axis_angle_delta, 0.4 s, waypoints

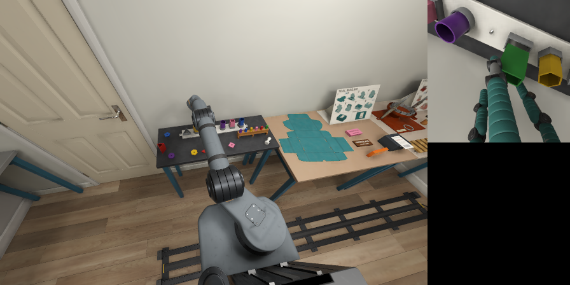R 831 82 129, 46 -24 -86, -76 39 -52, 63. Base. Head -9 52. Camera 14 157 883, 61 -10 -79, -16 -99 0

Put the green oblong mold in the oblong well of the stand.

position: 0.1 0.0 -1.0; rotation: 0.40 0.35 0.85 0.1; gripper: 5.3
base: 0.0 0.0 0.0
